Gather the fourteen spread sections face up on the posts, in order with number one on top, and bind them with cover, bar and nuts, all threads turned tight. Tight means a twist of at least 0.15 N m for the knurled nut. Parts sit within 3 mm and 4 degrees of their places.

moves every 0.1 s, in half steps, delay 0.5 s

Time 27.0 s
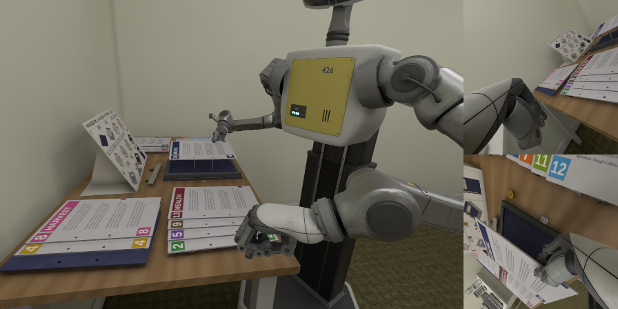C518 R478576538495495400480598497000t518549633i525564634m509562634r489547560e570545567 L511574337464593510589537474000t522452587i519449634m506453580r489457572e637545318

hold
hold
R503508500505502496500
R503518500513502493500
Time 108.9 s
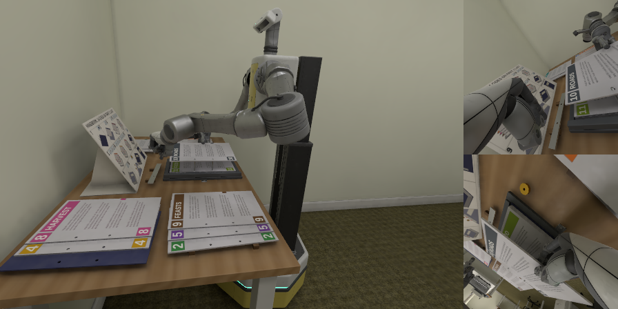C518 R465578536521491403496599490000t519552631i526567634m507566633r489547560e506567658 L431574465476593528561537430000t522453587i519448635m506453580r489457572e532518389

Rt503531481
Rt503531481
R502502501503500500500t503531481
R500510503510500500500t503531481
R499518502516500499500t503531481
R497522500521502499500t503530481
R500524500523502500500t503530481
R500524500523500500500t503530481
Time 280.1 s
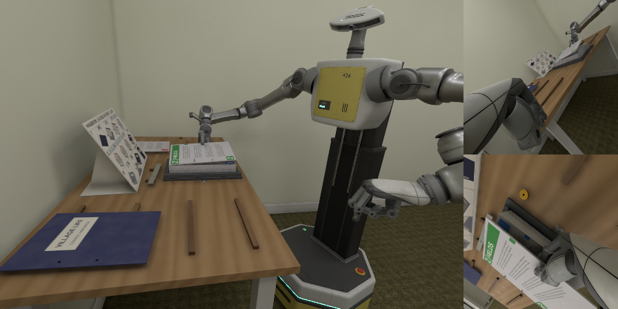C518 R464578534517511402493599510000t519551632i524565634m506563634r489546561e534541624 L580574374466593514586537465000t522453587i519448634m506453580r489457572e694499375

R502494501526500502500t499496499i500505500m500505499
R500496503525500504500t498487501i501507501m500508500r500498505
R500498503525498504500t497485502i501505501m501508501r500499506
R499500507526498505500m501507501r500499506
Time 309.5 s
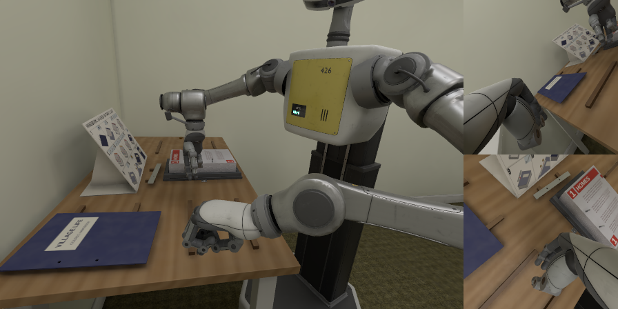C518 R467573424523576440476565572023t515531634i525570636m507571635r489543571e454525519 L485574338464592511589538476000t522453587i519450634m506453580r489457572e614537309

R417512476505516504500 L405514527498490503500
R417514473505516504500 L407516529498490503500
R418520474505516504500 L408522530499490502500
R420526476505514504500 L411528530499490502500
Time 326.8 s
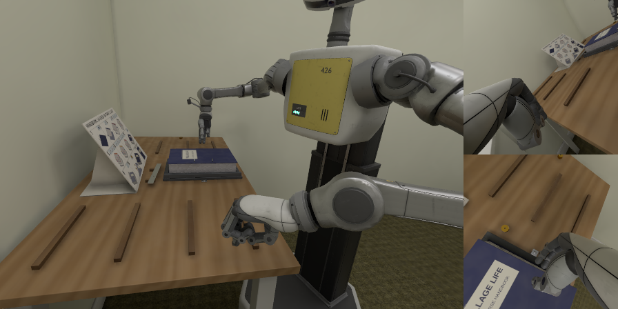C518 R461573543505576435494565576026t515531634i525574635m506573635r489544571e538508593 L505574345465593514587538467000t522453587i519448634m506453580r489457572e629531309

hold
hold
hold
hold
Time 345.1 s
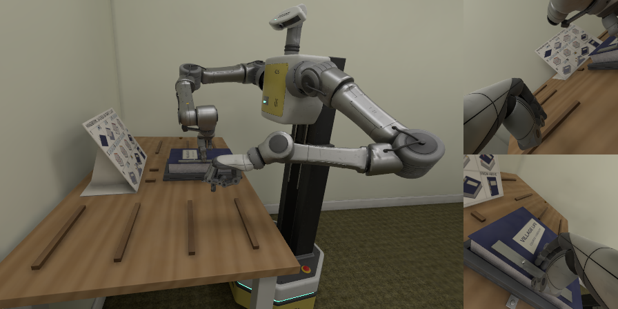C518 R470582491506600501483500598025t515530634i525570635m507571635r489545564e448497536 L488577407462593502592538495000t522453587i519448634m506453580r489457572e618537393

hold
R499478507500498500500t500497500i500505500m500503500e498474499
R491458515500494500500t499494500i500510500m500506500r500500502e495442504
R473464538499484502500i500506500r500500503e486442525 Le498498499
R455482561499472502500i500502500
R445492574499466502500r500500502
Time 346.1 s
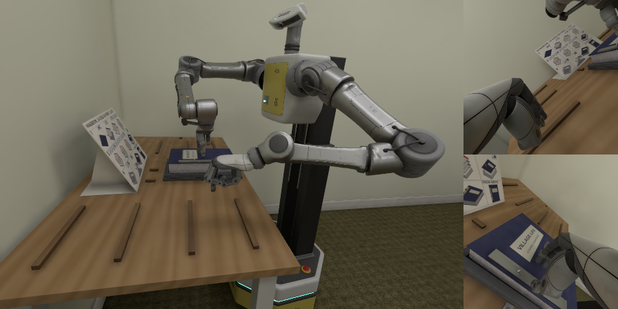C518 R467577495505600501477500597037t514525634i526578635m507576635r489544569e446488538 L489577407462593502592538495000t522453587i519448634m506453580r489457572e618536393

R440492580500464503500
R439492579499464502500e496472596
R440492580499464502500e502476598
R440492580500464503500e508474600
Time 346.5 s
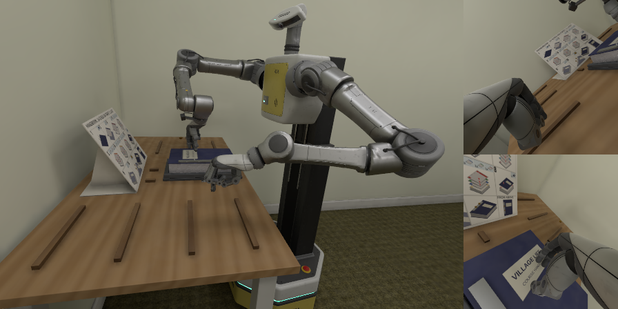C518 R454575511504600501451502587038t514524634i526578635m507577635r489544571e441480554 L488577407462593502592538495000t522453587i519448634m506453580r489457572e618536393

R443494577499464504500e513474597
R450508567498464503500e516484581
R461524553498464503500e512498565
R477548530499468502500
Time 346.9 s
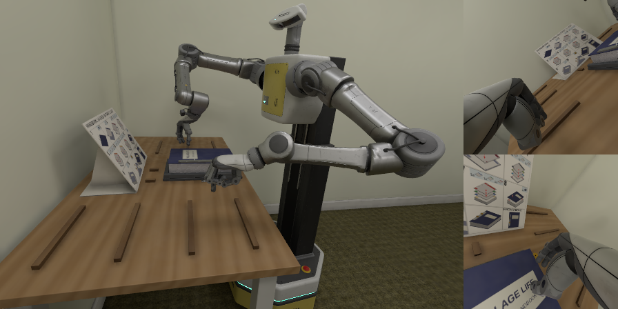C518 R440574528503600501429502570038t514524634i526578635m507577635r489544571e439472574 L489577407462593502592538495000t522453587i519448634m506453580r489457572e618536393

R493566512499476502500
R500566503499486502500
R503552500
R503530500
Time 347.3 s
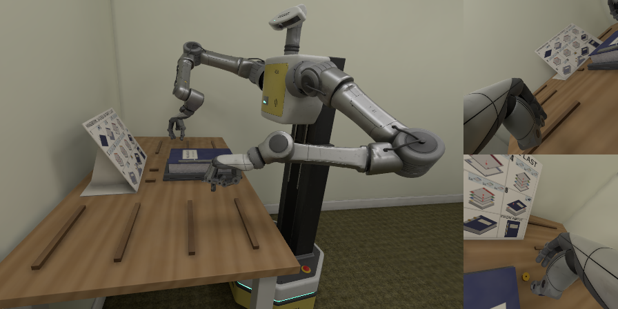C518 R428574544501600500412501547038t514524634i526578635m507577635r489544571e442467595 L489576407462593502592538495000t522453587i519448634m506453580r489457572e618536393

hold
hold
hold
hold
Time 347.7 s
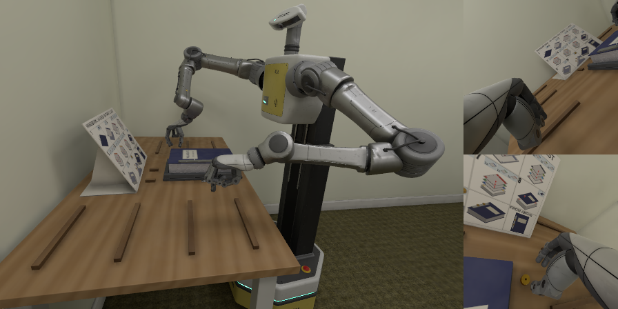C518 R425586548501600500405501530038t514524634i526578635m507577635r489544571e442474600 L488577407462593502592538495000t522453587i519448634m506453580r489457572e618536393

R502500501
hold
hold
hold
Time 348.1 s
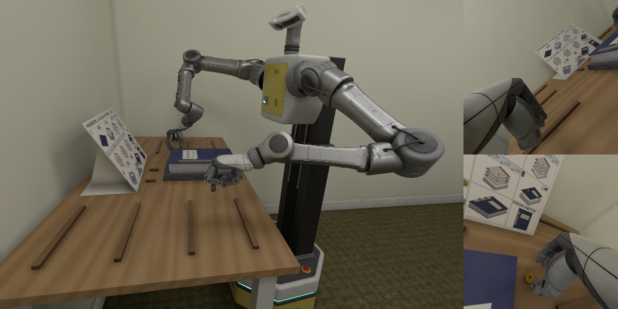C518 R425590548500600500405500530038t514524634i526578635m507577635r489544571e441477599 L489576407462593502592538495000t522453587i519448634m506453580r489457572e618536393

R503520502
R504542501
R502548501
R503542502
R503524502
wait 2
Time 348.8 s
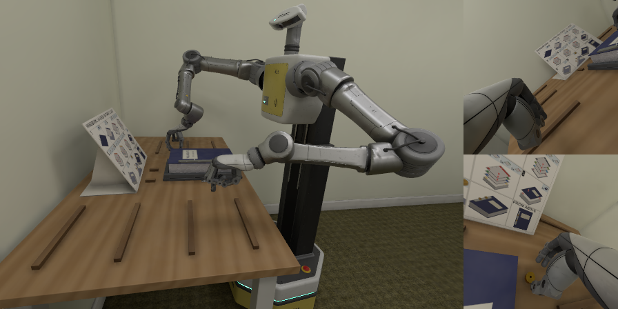C518 R425591547500600500405500530038t514524634i526578635m507577635r489544571e441478598 L488576407462593502592538495000t522453587i519448634m506453580r489457572e618536393

Rt500502500i500498500m499498500
Rt501506500i500495500m499494500
Rt501509500i500492500m500491500
Rt501505500i500495500m500495500
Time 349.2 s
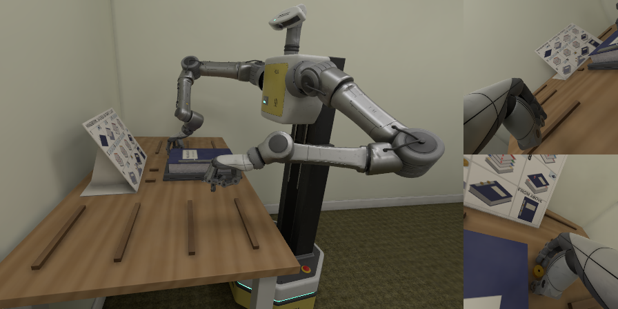C518 R425601548501600500405501530038t514524634i526578635m507577635r489544571e440485596 L488577407462593502592538495000t522453587i519448634m506453580r489457572e618536393

Rt501504500i500495500m500495500
Rt501503500i500495500
Rt500500499i500499500m500499500
Rt501514496i499494498m500493497r500500499
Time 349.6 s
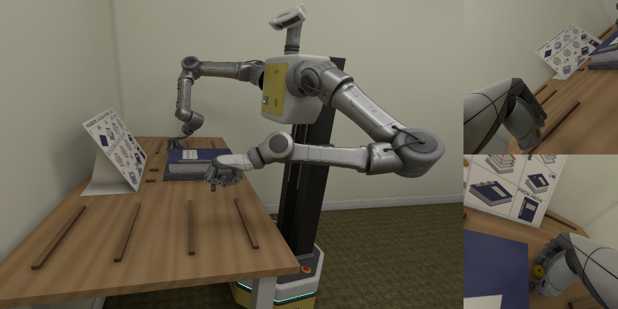C518 R425601547500600500405500530033t515526634i526576635m507575635r489544571e440486596 L488577407462593502592538495000t522453587i519448634m506453580r489457572e618536393

R500496503t503527490i498488496m499487494r500500497
R502476501500498500500t503530488i498486495m499485493
R502450501500494500500t503528489i498485495m499484493r500500497
R502430501500484500500t502525491i497486495m500486494r500500497e510436520
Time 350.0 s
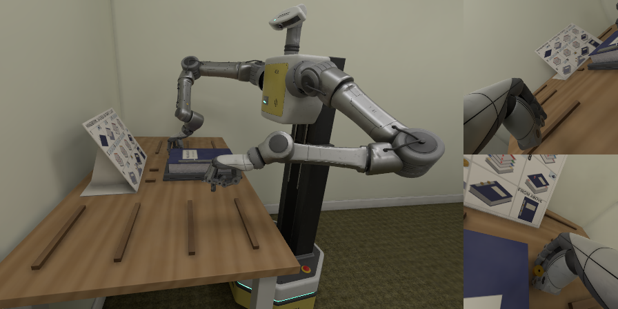C518 R425601547500600500405500530021t515532634i526569636m507569636r489544571e440486596 L488577407462593502592538495000t522453587i519448634m506453580r489457572e618536393

R502422501500472500500t501522492m500490496r500500497e516424525
R502416501500466500500t501519493i497489496m501492496r500501497
R504416498500464500500t500516495i498490497m501493497r500501497
R514432483500464500500t500513496i498491497m501494498r500501497
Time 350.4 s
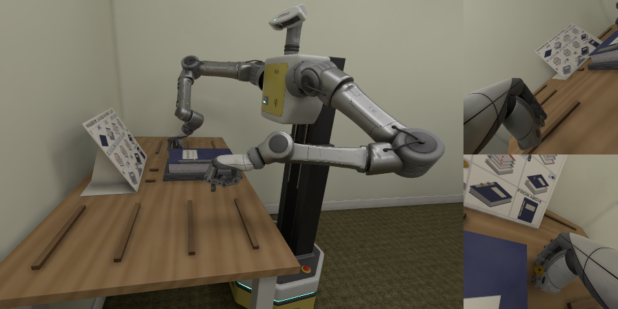C518 R425599547501600500404500529015t516536633i526567635m506567635r489544569e440484596 L488577407462593502592538495000t522453587i519448634m506453580r489457572e618536393

R523452464498464499500t500512496i498492497m500495498r500501497
R533474445498464499500t500511497i498493498
R541492431500464500500t500510497i498492498r500501498
R546500424500464500500t500513496i498491497r500501499e484498442
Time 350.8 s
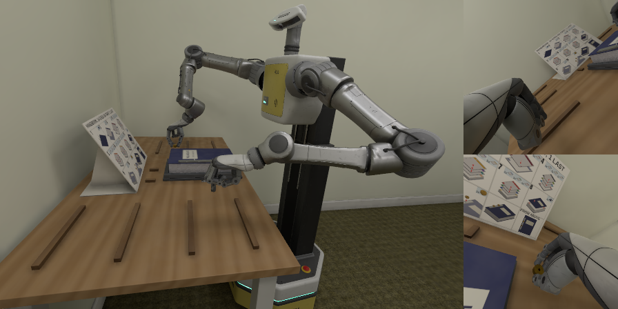C518 R425582547500600500401500511014t516536633i526568635m506565634r489544565e443468603 L489577407462593502592538495000t522453587i519448634m506453580r489457572e618537392

R549500424498464499500t500514496e487498439
R548498426498464499500t500513496
R547498427500464500500t500514496
R548498426500464500500t500514496i498491497m500494498
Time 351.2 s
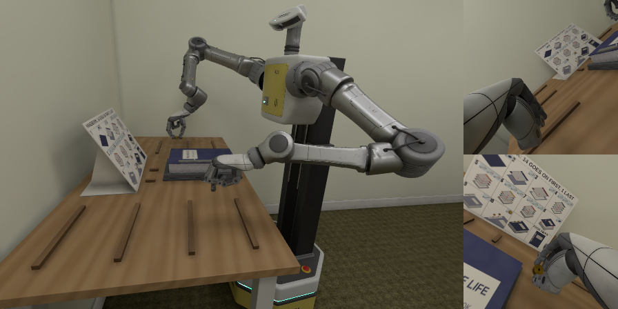C518 R430572540500600500401500484015t516535633i526568635m506566635r489546561e446459604 L489576407462593502592538495000t522453587i519448634m506453580r489457572e618537392

R548500426498464499500t500514495
R546500424498464499500t499514495e499498433
R548498426498464499500t499514496e502496433
R547498427497464500500t499514496i498490497e505496435
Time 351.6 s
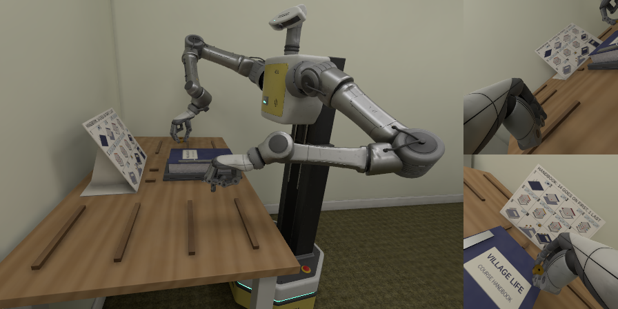C518 R439572525500600500408500461015t516535634i526567635m506565635r489546560e443459591 L488577407462593502592538495000t522453587i519448634m506453580r489457572e618537392

R543500432497466500500t499515495
R533504447498474499500t499515495
R523508464498482499500t499514495
R512506484498490499500t499514496
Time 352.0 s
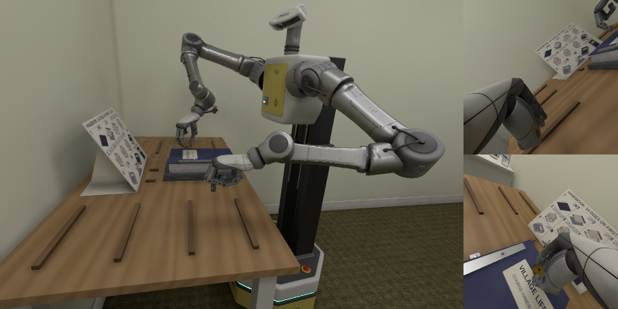C518 R450572506500600501425501434015t516535633i526567635m506565635r489546560e442459577 L488577407462593502592538495000t522453587i519448634m506453580r489457572e618537393

Rt499513496i498491497m501495498
Rt499513496
Rt499513496
Rt498513496
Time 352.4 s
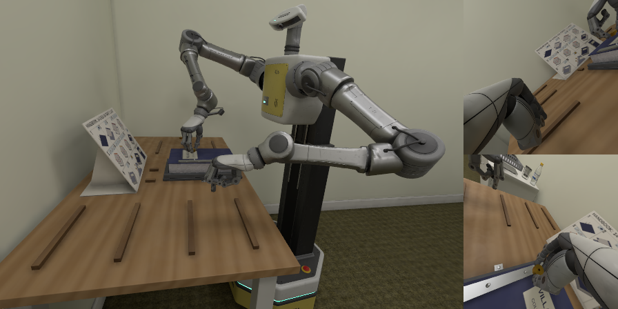C518 R459573491500600501443501418015t516535634i526567635m506565635r489546560e444458563 L489577407462593502592538495000t522453587i519448634m506453580r489457572e618537392

Rt498513496
Rt498513496
Rt498513496
Rt498513496
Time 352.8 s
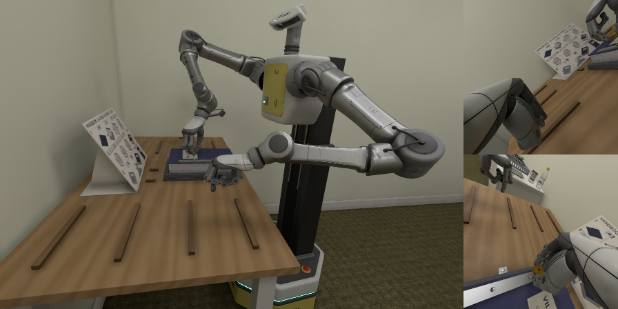C518 R460574489501600501447501416015t516535634i526567635m506565635r489546560e444459561 L488576407462593502592538495000t522453587i519448634m506453580r489457572e618537392

Rt498513496
R500500503t498513496
R501512506t498513496
R502522507t498513496
R502524507t498513496
R501520506t498513496
R500514503t498513496
R503512502t498513496
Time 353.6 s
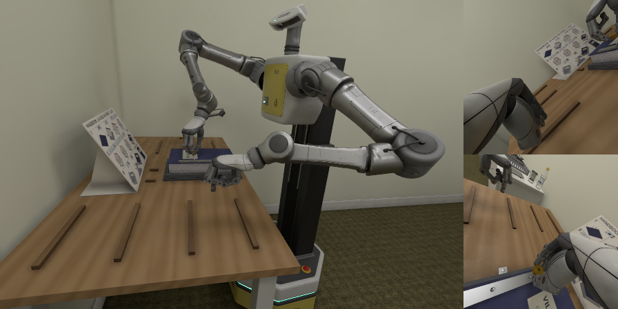C518 R460574489501600500446501416015t516535634i526567635m507565635r489546560e444459561 L488577407462593502592538495000t522453587i519448634m506453580r489457572e618537392

R503508502t498513496
Rt498513496
Rt498513496
Rt498513496i498490497
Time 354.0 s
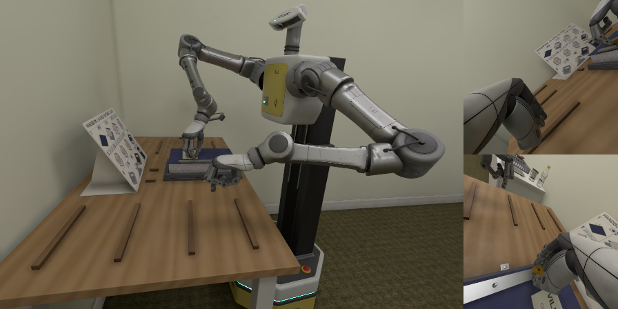C518 R460579489501600500446501416015t516535634i526567635m507565635r489546560e442464562 L488577407462593502592538495000t522453587i519448634m506453580r489457572e618537392

Rt498513496
Rt498513496
Rt498513496
Rt498513496
Rt498513496
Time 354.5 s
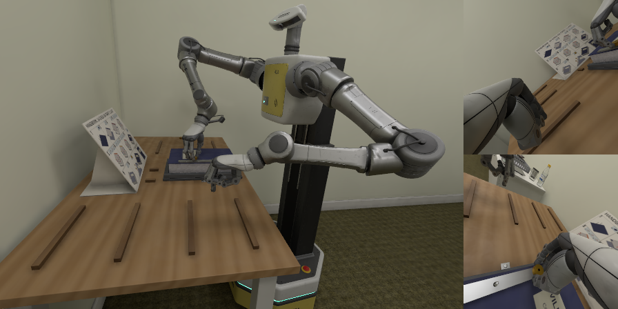C518 R460581489500600500446501416015t516535634i527567635m507566635r489546560e442467562 L488577407462593502592538495000t522453587i519448634m506453580r489457572e618537392

Rt498513496
R502498504500508500500t498513496
R503498502500546500500t498513496e499524479
R503500502500588500500t498512496
R506500502500606500500t498512496i497491497m500495498
R506500502502610501500t498512496
R506500502502610501500t498512496e518556425
R507500501502612501500t498513496
R506500499502612501500t498514496i498489497
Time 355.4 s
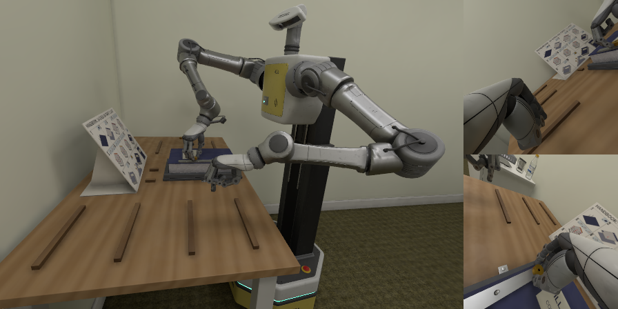C518 R460581489501600500428501431015t516535634i527567635m507566635r489546560e441469560 L489576407462593502592538495000t522453587i519448634m506453580r489457572e618537393

R504500501503610500500t498515496m500494498e518550454
R504500501501610498500t498515495e524514450 Le497506498
R504498498500610500500t498514495i497490496m500495498
R503500500500610500500t497511496i497491497m500496498e512524479
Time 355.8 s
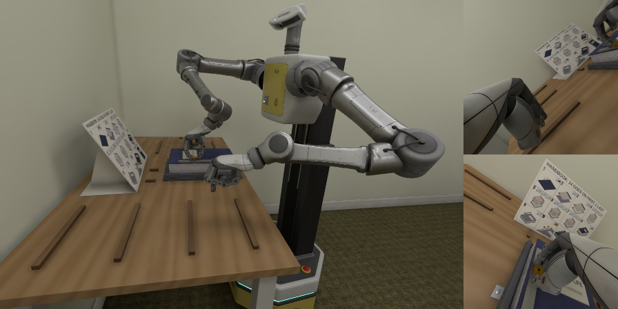C518 R461581489501600499400501506016t516535634i526567635m507566635r489546560e443481547 L488577407462593502592538495000t522453587i519448634m506453580r489457572e618536393

R503500500500610500500t497509497i497491497e505526494
R501498498500610500500t497512497i497490497
R501498498498610499500t498515495i497488496m500494498
R500500500498610499500t498516495i498487496
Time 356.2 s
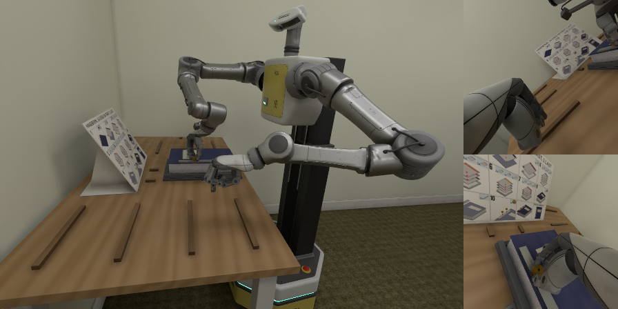C518 R461580488500600499438500578015t516536634i527568636m507566635r489546560e447490537 L488576407462593502592538495000t522453587i519448634m506453580r489457572e618537392

R500500500498610499500t497515495i498488496
R500500500498610499500t497514495
R499500502497610500500t497513496i497490497m500495499
R499500502497610500500t497513496
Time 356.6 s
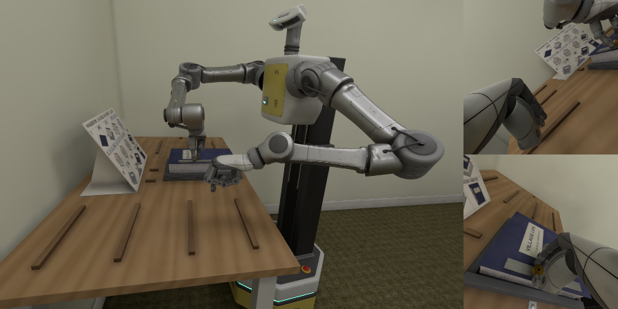C518 R461581488499600500516500599016t516535634i526568635m506566635r489546560e448496536 L488577407462593502592538495000t522453587i519448634m506453580r489457572e618537393

R499500502497610500500t497513496i497489497m500496499
R499500504497608500500t497512496i498490497
R499500504497608500500t497512496i498491497
R498500503497610500500t497511497i498492497m501497499
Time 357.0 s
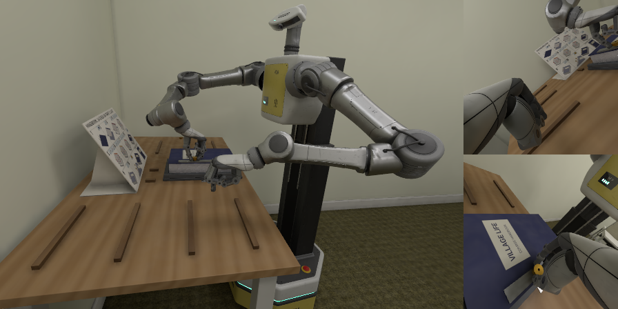C518 R460581488499600501578500563015t516535634i527568635m507565635r489546560e444505547 L488576407462593502592538495000t522453587i519448634m506453580r489457572e618537393

R499500504496604499500t497509497i498494498m500498499
R499500504496564499500t499503500i499498500m500499500
Rt500501500i500501500m499500500
R499500502498502499500t500499500m500501500
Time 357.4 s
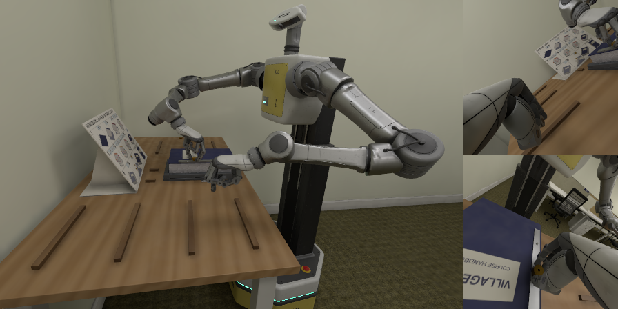C518 R460581488499600502597501475016t516534634i526567635m506565635r489546560e441510569 L489576407462593502592538495000t522453587i519448634m506453580r489457572e618537393

Ri500501500
R500498503499500502500m500502500
Rt500498500i500502500m500503500
Rt499494500i500506499m500508500r500499503
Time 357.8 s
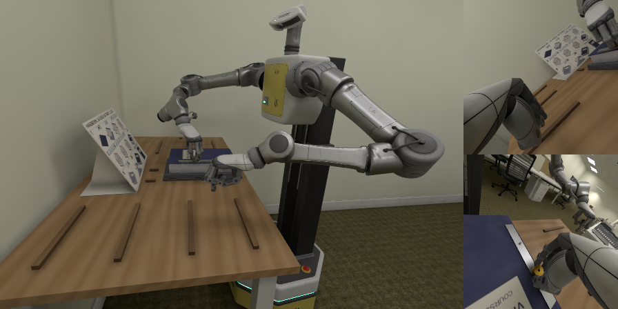C518 R460581488500600501566501425017t516533634i526568636m506565635r489546560e440508586 L489576407462593502592538495000t522453587i519448634m506453580r489457572e618537393

Ri499506499r500499506
Ri499504500r500499506
Ri500500501m500502500r500499506
Rr500499505
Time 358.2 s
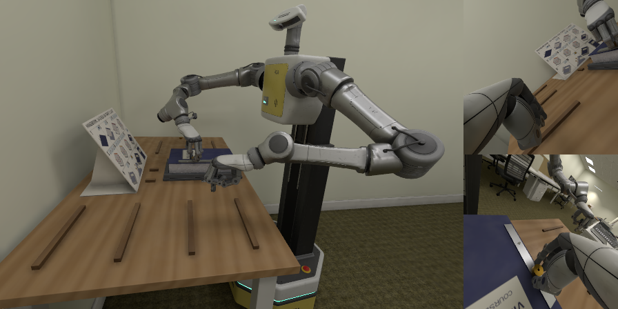C518 R460581488500600500565500424020t516532634i526570636m506567635r489546560e440509587 L488577407462593502592538495000t522453587i519448634m506453580r489457572e618537393

R503500502500492500500i500499500r500499504
R502500501500454500500
R501500498500412500500
R502498497500394500500
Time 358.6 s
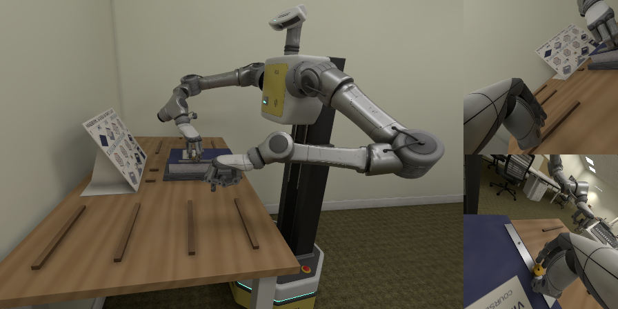C518 R459581488500600500565500424033t515527634i525576635m506574635r489545566e440508587 L488577407462593502592538495000t522453587i519448634m506453580r489457572e618537393

R504498498502390501500
R506498499502390501500
R506496499502390501500
R504496501502388501500
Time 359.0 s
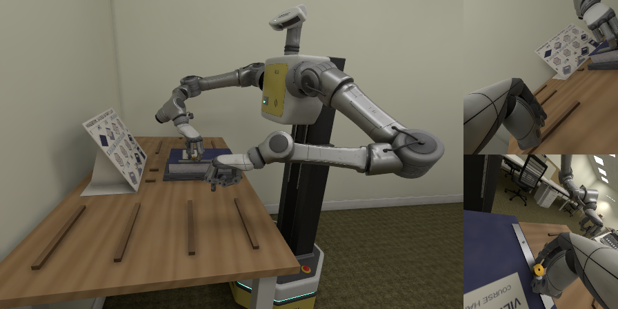C518 R460581489500600500581500442033t515526634i526575635m506575635r489544571e440510584 L489576407462593502592538495000t522453587i519448634m506453580r489457572e618537393

R504498501503388502500
R506498502503390502500
R506498502503390502500
R505498504500390503500e520438435
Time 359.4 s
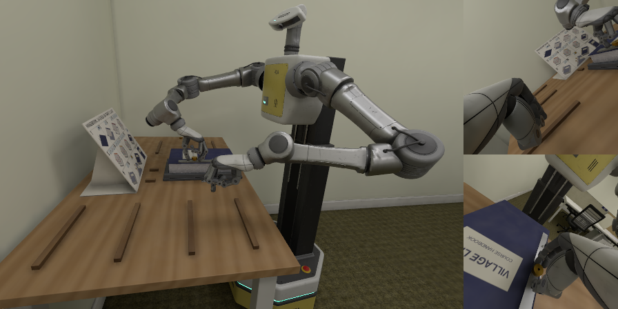C518 R460581488500600499598500520033t515526634i525575635m506575635r489544571e442510563 L488577407462593502592538495000t522453587i519448634m506453580r489457572e618537393

R504496505500388503500
R502496507502390501500
R502498507502390501500
R501498506500390503500
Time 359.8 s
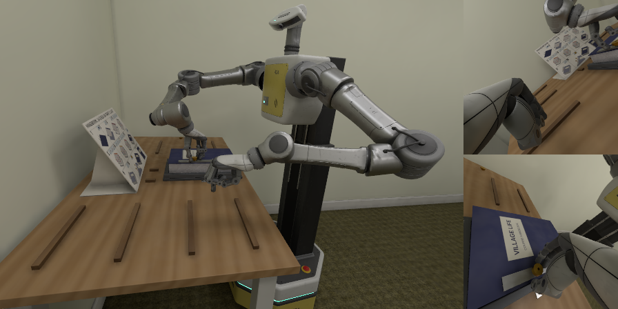C518 R461581488501600499551500586033t515526634i525575635m506575635r489544571e446504544 L488577407462593502592538495000t522453587i519448634m506453580r489457572e618537393

R501496506500390503500
R501496506502390501500
R501496506500392500500e490454525
R501496506500392500500
